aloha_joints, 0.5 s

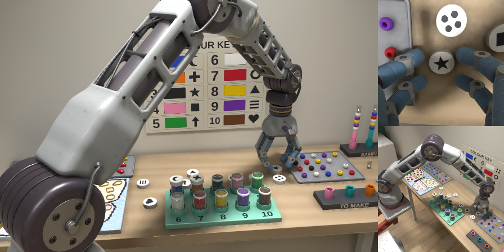R joints 50 46 83 0 50 -143, 721 -500 33, 0 -1 -100, -6 100 -1, 36, tips 18 -26 146, 18 25 146, -18 26 146, -18 -26 147. Torso joints 345. Camera -155 -170 537, 92 -8 -39, -10 -99 -3
[0.874, 0.801, 1.456, -0.005, 0.873, -2.501, 0.28, 0.018, -0.026, 0.146, 0.018, 0.025, 0.146, -0.018, 0.026, 0.146, -0.018, -0.026, 0.147, 0.345]

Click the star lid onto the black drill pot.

[0.872, 0.827, 1.464, -0.005, 0.840, -2.499, 0.15, 0.018, -0.018, 0.146, 0.018, 0.016, 0.146, -0.018, 0.016, 0.146, -0.018, -0.016, 0.147, 0.345]
